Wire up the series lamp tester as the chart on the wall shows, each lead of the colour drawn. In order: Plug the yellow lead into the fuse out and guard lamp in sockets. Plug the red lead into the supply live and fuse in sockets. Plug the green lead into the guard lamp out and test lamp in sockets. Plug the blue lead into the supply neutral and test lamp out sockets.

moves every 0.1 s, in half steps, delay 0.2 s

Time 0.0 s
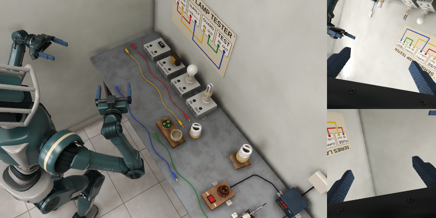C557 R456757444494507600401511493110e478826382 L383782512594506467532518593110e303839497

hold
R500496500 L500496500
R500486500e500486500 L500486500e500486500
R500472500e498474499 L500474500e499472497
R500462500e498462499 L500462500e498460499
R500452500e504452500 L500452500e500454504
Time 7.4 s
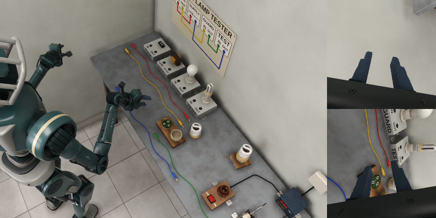C557 R489828473567565536557424532036e435824386 L369821550502557582498582443036e324827454

R502488490478514506500 L487512510474494519500
R504488491483510503500 L487508505480496515500
R503488493488506501500 L490506502487496510500
L495502502494498504500
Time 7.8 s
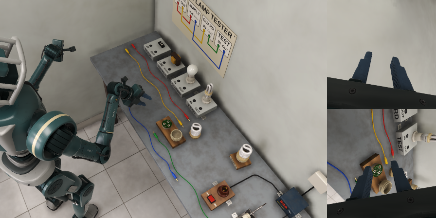C557 R489826472566573517564434538036e437821397 L366824552490572569490568428036e332823464

R500498500498502499500
L498500499
hold
L500500500 B501500499
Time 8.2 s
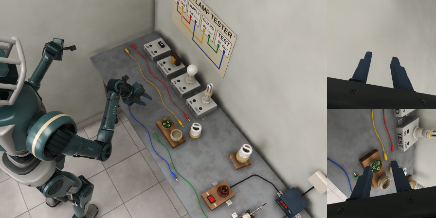C557 R489825471566574513565435540036e439820400 L365825552487574566489565425036e333822467

B507502493
B517506480
B530511466
B542514454
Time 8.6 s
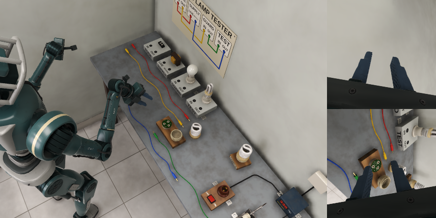C557 R491824470566574512566435538036e439820400 L368824554488574566488565425036e334822468

B551516445
B556517438
B559518435
B558518436
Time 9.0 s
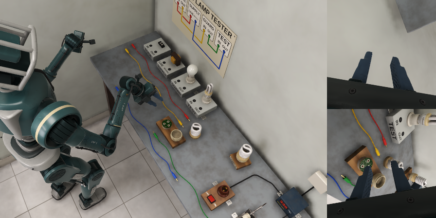C557 R503825470567574504570435530036e443820406 L392825568496574567478565427036e348822487

B554517440
B548515447
B539512456
B528509468
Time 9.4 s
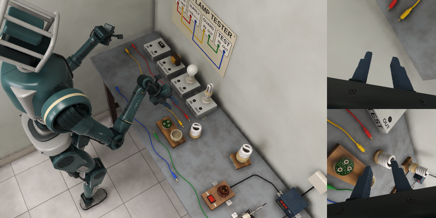C557 R525825465566574489575435515036e451820415 L436825584511574566463565433036e373822512

B515505482
hold
hold
hold
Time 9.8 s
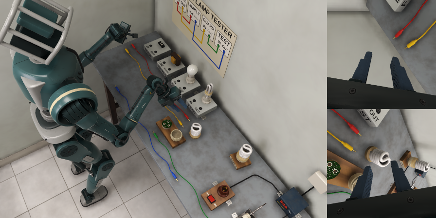C557 R533825461565574484576435508036e456820418 L455825587516574565458565437036e389822523

hold
hold
hold
hold
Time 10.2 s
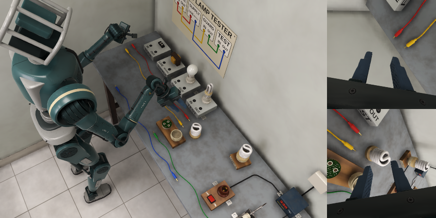C557 R532825461565574484576435508036e456820418 L454825587516574565458565437036e389822523

E507501
E529506
E561513
E590519
E603522
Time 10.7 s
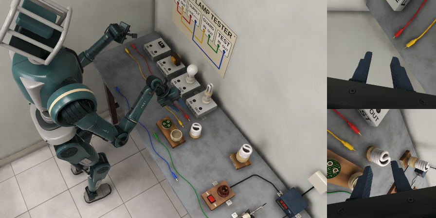C557 R532825461565574484576435508036e456820418 L454825587516574565458565437036e389822523

E596520
E569514
hold
hold
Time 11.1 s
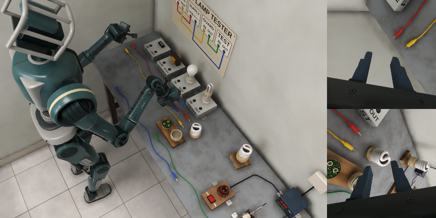C557 R532825461565574484576435508036e456820418 L454825587516574565458565437036e389822523

hold
hold
hold
hold
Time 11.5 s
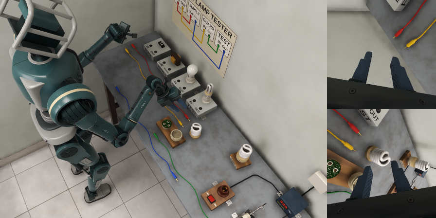C557 R532825461565574484576435508036e456820418 L454825587516574565458565437036e389822523

L500502500
R502508501495498501500 L499508502501502505500
R503516502489496503500 L499516506503504511500
R505524503482492506500 L497524510505508519500
R505528503477488507500 L496530510506510525500
R503530502473488509500 L496532510506510529500
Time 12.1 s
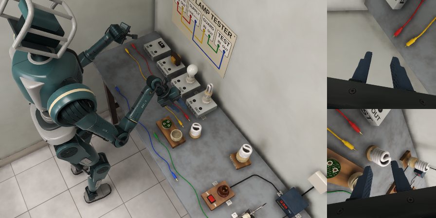C557 R533826461565574482576436512036e457820418 L454826588514574566455564438036e388822523

R502530501470488510500 L496532510505512531500
R502530501471486513500 L495532509504512533500
R502528501472486516500 L494530506501512533500
R502528501472486516500 L497530505499512532500
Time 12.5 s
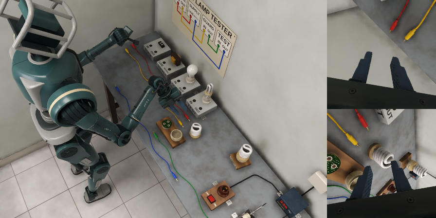C557 R534833462562574473578446531036e460818419 L453833590504573568437555445036e387822527

R502530501472486516500 L497530505499512532500
R500530500473486517500 L495532504499512532500
R500530500474486519500 L495534504496512533500
R498534499476486520500 L495536504495512532500
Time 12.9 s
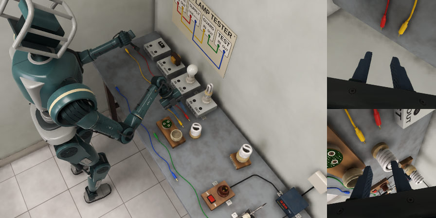C557 R534839462557573463579464549036e463816421 L452840591492573568421537451036e389820531

R500538500478486521500 L496538502493512531500
R497542501479488520500 L496544502491510530500
R497544501480490518500 L498546503491510527500
R499542502488492512500 L500544500494506517500
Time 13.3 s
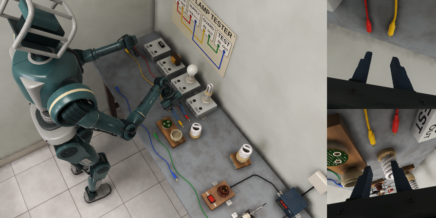C557 R534847462550574454577486563036e466814424 L451848592481572566410514458036e391818533

R500534500497496505500 L501536498499502506500
R498520499 L501520498
R500506500500500500500
hold
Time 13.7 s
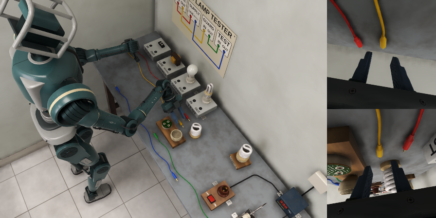C557 R534856462546573450574500567036e466813427 L450857592473572564408500462036e394817534

hold
R502508501500500500489 L501508503500500500488
R503516502 L502516504
R502522504 L503522502
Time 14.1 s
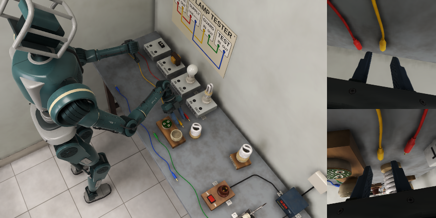C557 R534857462546573450574500567035e466813427 L450858592474572564407500462035e394817534

R502522504 L502522501
R502520501 L502520501
R500516500 L502516501
R500512500 L500510500
